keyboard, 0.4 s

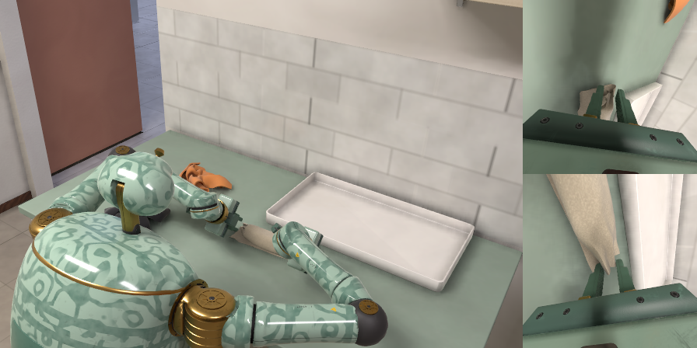R 174 939 1167, 39 71 58, 40 -70 59, 23. L -54 937 1319, 38 70 60, 39 -71 58, 23. Base. Camera 972, 1 50 87, 100 -2 0

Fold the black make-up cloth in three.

R> d6 r32 s21 k5 j3 z8 L> a21 r32 s3 k5 j3 z9
